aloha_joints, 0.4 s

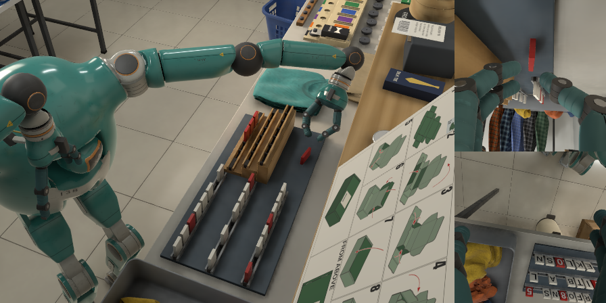R joints 137 67 -60 125 131 -100 -29, 304 -109 250, -1 0 -100, -59 81 1, 126, tips 0 -75 146, 12 74 147, -12 74 147. L joints 94 81 -95 18 -21 110 -28, 496 558 77, 9 -70 -71, 99 16 -3, 20, tips 0 19 146, 12 -18 147, -12 -18 147. Torso joints 389. Camera 992 -318 963, -50 51 -70, 72 70 0
[1.646, 1.421, -1.663, 0.321, -0.360, 1.918, -0.492, 0.15, 0.000, 0.019, 0.146, 0.012, -0.018, 0.147, -0.012, -0.018, 0.147, 2.394, 1.170, -1.054, 2.185, 2.291, -1.749, -0.512, 1.00, 0.000, -0.075, 0.146, 0.012, 0.074, 0.147, -0.012, 0.074, 0.147, 0.389]

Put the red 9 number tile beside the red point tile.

[1.628, 1.430, -1.657, 0.367, -0.357, 1.883, -0.497, 0.16, 0.000, 0.019, 0.146, 0.012, -0.018, 0.147, -0.012, -0.018, 0.147, 2.394, 1.170, -1.055, 2.185, 2.291, -1.749, -0.513, 1.00, 0.000, -0.075, 0.146, 0.012, 0.074, 0.147, -0.012, 0.074, 0.147, 0.389]
